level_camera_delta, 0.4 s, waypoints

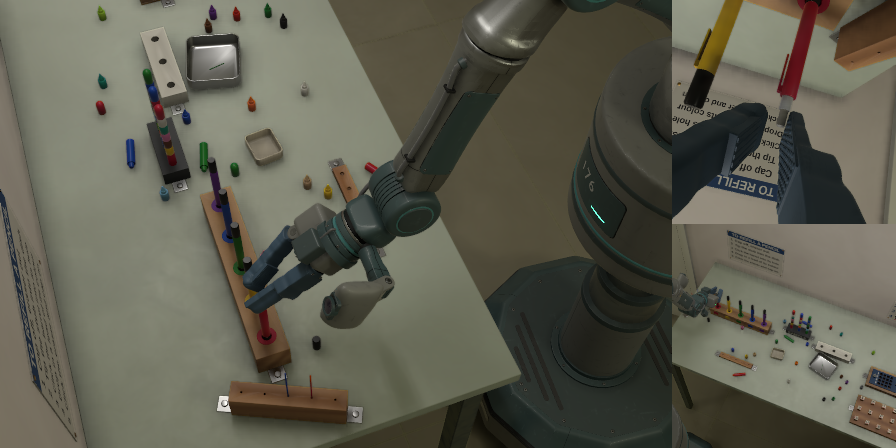R -115 1049 574, -78 56 -28, 34 0 -94, 15. Base. Camera 1217, -1 83 55, 100 1 0

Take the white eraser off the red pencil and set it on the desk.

R495501500500500500500 B500500500
